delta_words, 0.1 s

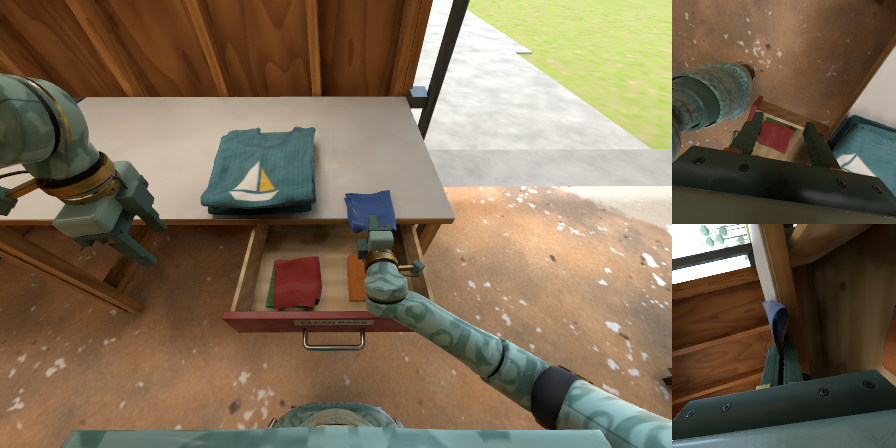R 93 468 379, 0 19 98, 0 98 -19, 4. L -303 325 220, 0 100 0, -18 0 98, 56. Base. Head 0 52. Camera 1296, 0 78 62, 100 0 0

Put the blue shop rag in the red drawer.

R up 18 near 2 tipnear 3 close 2 L right 0 B500500500
